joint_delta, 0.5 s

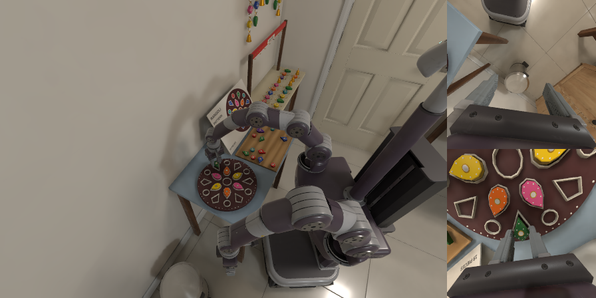R joints 17 44 27 65 -1 43 46, 528 -331 56, 1 -1 -100, 88 48 0, 33. L joints 1 31 10 102 0 38 -1, 466 195 134, 0 0 -100, 0 100 0, 94. Torso joints 654. Base. Camera 455 405 1030, 2 -65 -76, -100 2 -5

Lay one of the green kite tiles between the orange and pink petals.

R501516503493500488499468 L500500500500500500500500 B500500500
